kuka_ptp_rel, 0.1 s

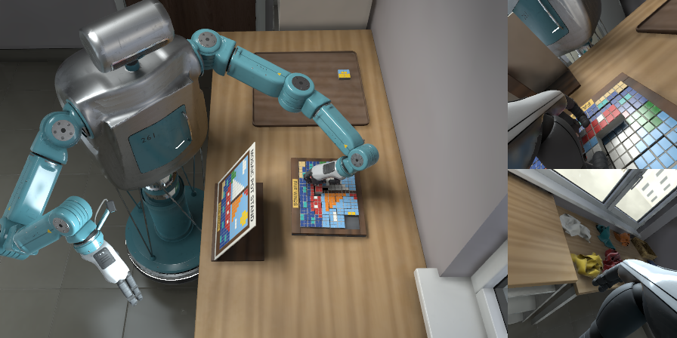R joints 48 56 -13 124 56 -101 36, 474 -329 230, 0 0 -100, 100 0 0, 96, tips 15 -12 123, 21 106 124, 4 106 125. L joints 80 32 -77 36 -78 105 53, 512 341 35, -4 10 -99, 69 73 4, 25, tips 17 -19 107, 17 -74 108, 7 -44 63. Torso joints 289. Base. Camera 1015 -354 1299, -45 36 -82, 65 76 -2

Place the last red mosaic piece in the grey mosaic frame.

L: PTP_REL {A1 0.00, A2 0.03, A3 -0.02, A4 0.05, A5 0.03, A6 -0.01, A7 0.01}
L: GRIP(10.1)
